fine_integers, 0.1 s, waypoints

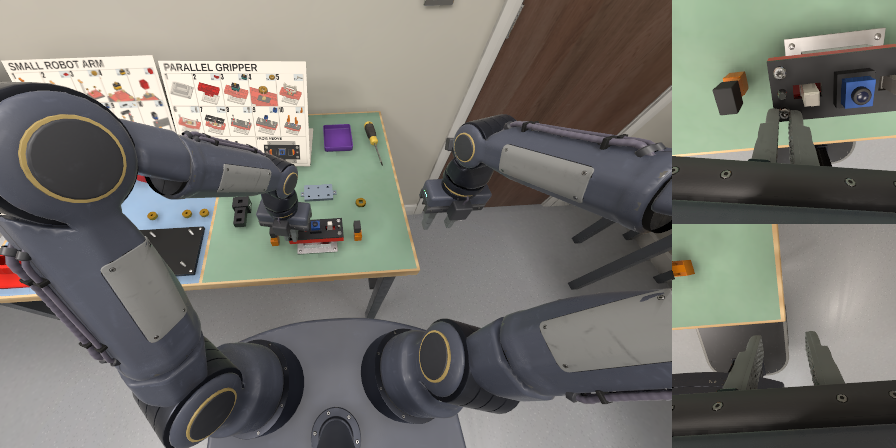R 337 -249 172, 0 0 -100, 0 -100 0, 40. L 381 84 76, 0 0 -100, -19 -98 0, 9. Base. Head -4 58. Camera 41 -6 670, 53 -4 -85, -7 -100 0
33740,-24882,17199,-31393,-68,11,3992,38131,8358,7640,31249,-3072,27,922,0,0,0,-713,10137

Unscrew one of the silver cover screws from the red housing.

33737,-24908,17188,-31388,-201,29,3992,38195,7937,7688,30311,8276,2,601,2,23,-2,-782,10084
